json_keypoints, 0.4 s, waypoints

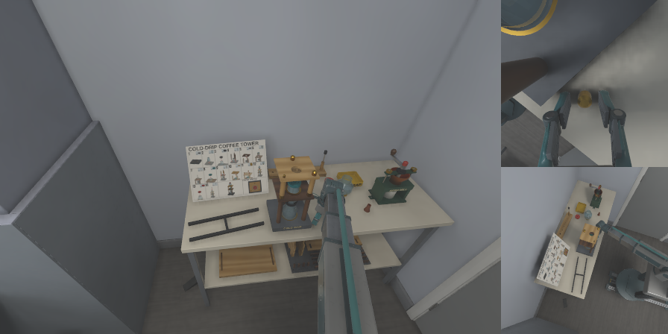R 683 -243 20, 6 8 -99, 76 -64 -1, 40. Camera 40 160 921, 76 -9 -64, -11 -99 0
{"arm": {"points": [675.6, -253.3, 139.0, 660.3, -223.8, 19.9, 706.2, -262.5, 19.5]}}

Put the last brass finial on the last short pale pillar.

{"arm": {"points": [676.0, -253.4, 138.1, 672.6, -233.9, 18.8, 694.7, -252.6, 18.7]}}
